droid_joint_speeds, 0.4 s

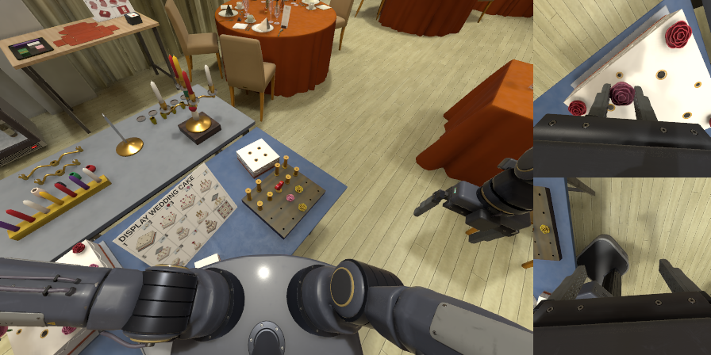R joints 13 -22 -22 114 -25 75 4, 197 -435 382, 0 0 -100, -57 -82 0, 110. L joints 84 45 -23 60 23 58 -11, 6 762 131, 0 0 -100, 100 10 0, 34. Torso joints 580. Base. Head -1 56. Camera 41 0 829, 56 -2 -83, -3 -100 0

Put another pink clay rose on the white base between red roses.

[0.00, 0.00, 0.00, 0.00, 0.00, 0.00, 0.00, 0.00, 0.04, 0.05, 0.01, -0.08, 0.01, 0.03, -0.02, 0.74, 0.000, 0.000, 0.000, 0.000, 0.00, 0.00]
